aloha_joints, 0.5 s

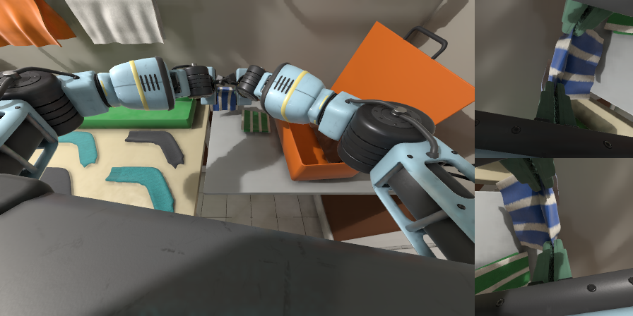R joints 108 -5 -96 49 51 -38 -32, 738 103 920, 71 34 -61, 61 12 78, 3. L joints 111 33 -98 87 35 -58 -8, 719 189 928, 79 4 -62, -61 -11 -79, 3. Torso joints 413. Base. Head 9 57. Camera 179 11 1306, 53 9 -84, 16 -99 0
[1.933, 0.576, -1.702, 1.515, 0.604, -1.014, -0.134, 0.03, 1.890, -0.082, -1.681, 0.848, 0.887, -0.667, -0.557, 0.03, 0.413, 0.000, 0.000, 0.000, 0.162, 1.001]

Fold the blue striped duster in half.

[1.849, 0.518, -1.709, 1.372, 0.384, -0.929, -0.037, 0.00, 1.798, -0.218, -1.695, 0.522, 0.802, -0.427, -0.604, 0.01, 0.414, 0.000, 0.000, 0.000, 0.161, 1.000]
